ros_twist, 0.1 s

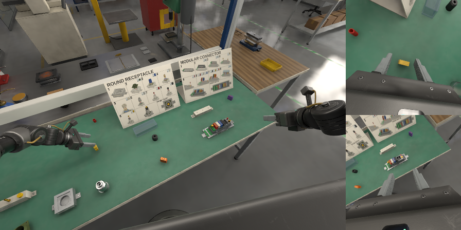R 411 -480 342, 62 -1 -78, -1 -100 0, 50. L 609 354 82, 27 -49 -83, -88 -48 0, 60. Base. Head -11 52. Camera 123 -14 828, 61 -12 -79, -19 -98 0

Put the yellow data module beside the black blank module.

right_twist: {linear: {x: -0.005, y: -0.004, z: -0.001}, angular: {x: 0.00, y: 0.00, z: 0.00}}
right_gripper: {position: 0.050}
left_twist: {linear: {x: 0.000, y: 0.000, z: 0.000}, angular: {x: 0.00, y: 0.00, z: 0.00}}
left_gripper: {position: 0.060}
cmd_vel: {linear: {x: 0.000, y: 0.000}, angular: {z: 0.00}}
head: {pan: 0.00, tilt: 0.00}
